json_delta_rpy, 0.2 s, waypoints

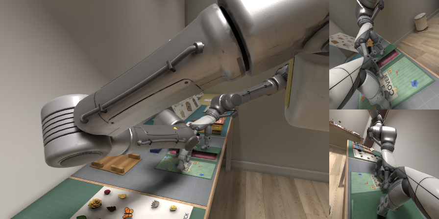R 436 -179 34, -2 32 -95, 47 84 27, 11, tips 17 31 122, 18 70 123, 7 47 80, -11 44 72. L 447 -87 5, 0 -2 -100, -19 98 -2, 24, tips 15 -23 122, 17 -79 123, 7 -47 80, -11 -44 71. Camera 97 541 426, 55 -79 -27, -83 -56 -4

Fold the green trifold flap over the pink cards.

{"right": {"position": {"x": 1.2, "y": -6.1, "z": -8.8}, "rotation": {"roll": 0.3, "pitch": 1.9, "yaw": -9.5}, "grip": 0.11, "thumb": {"thumb_x": -0.3, "thumb_y": 0.2, "thumb_z": 0.0}, "index": {"index_x": -0.1, "index_y": 0.8, "index_z": 0.2}, "middle": {"middle_x": 0.2, "middle_y": 0.1, "middle_z": -0.8}, "ring": {"ring_x": 0.0, "ring_y": 0.0, "ring_z": -0.6}}, "left": {"position": {"x": 0.1, "y": 0.5, "z": -5.4}, "thumb": {"thumb_x": -0.1, "thumb_y": -0.5, "thumb_z": 1.3}, "index": {"index_x": 0.0, "index_y": -0.4, "index_z": 0.5}, "middle": {"middle_x": 0.0, "middle_y": 0.0, "middle_z": 0.1}, "ring": {"ring_x": 0.0, "ring_y": 0.2, "ring_z": 0.6}}}
